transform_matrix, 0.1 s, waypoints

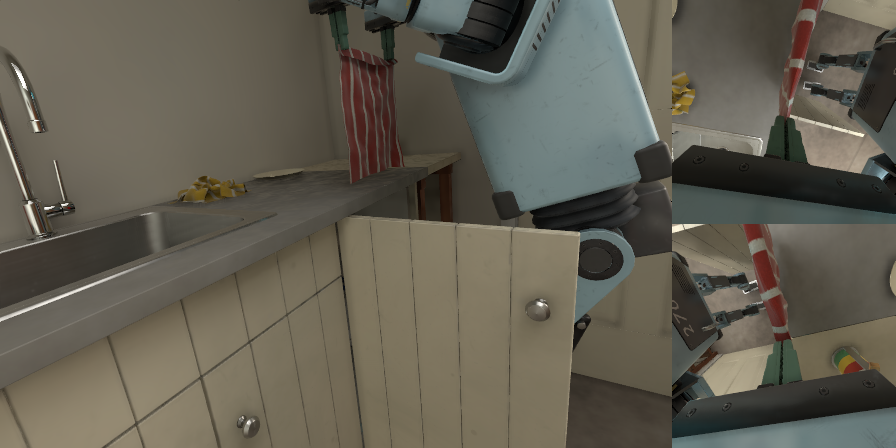R 350 -135 1237, -2 6 -100, 100 -5 -2, 1. L 357 102 1239, -1 -9 -100, -100 5 1, 2. Base. Camera -75 843 1064, 55 -80 -26, -84 -53 -12
right matrix: 0.050 0.999 -0.019 0.350 0.997 -0.049 0.059 -0.135 0.058 -0.021 -0.998 1.237; gripper: 0.001
left matrix: -0.045 -0.999 -0.010 0.357 -0.995 0.046 -0.086 0.102 0.086 0.006 -0.996 1.239; gripper: 0.002
base: 0.000 0.000 0.000

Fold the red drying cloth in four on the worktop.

right matrix: 0.050 0.999 -0.016 0.350 0.997 -0.049 0.064 -0.135 0.063 -0.020 -0.998 1.237; gripper: 0.000
left gripper: 0.000
